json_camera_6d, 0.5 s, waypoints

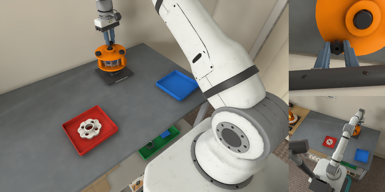R -175 -280 814, 0 70 72, -63 55 -54, 23. Base. Camera 541, 0 -70 -72
{"arm": {"position": [-0.175, -0.280, 0.814], "rotation": [0.776, 0.454, -0.438, -0.631, 0.555, -0.543], "gripper": 0.023}, "base": [0.000, 0.000, 0.000]}

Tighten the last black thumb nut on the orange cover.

{"arm": {"position": [-0.177, -0.281, 0.815], "rotation": [0.999, -0.033, 0.040, 0.052, 0.715, -0.698], "gripper": 0.038}, "base": [0.000, 0.000, 0.000]}
